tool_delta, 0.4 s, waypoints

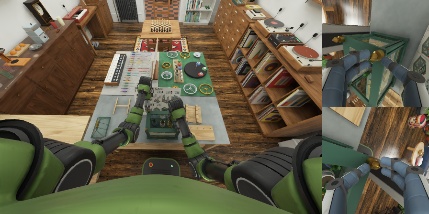R 128 759 263, 32 79 -52, 41 -61 -67, 20, tips 0 -19 145, 12 18 146, -12 18 146. L -102 759 430, -1 79 -61, 0 61 79, 21, tips 0 20 145, 12 -19 146, -12 -18 146. Base. Camera 986, 0 86 51, 100 0 0

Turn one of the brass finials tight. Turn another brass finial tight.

R494505499500554430506t500496501i500503500m500503500 L507495499501446430506t500502500i500497501m500497500 B500500500
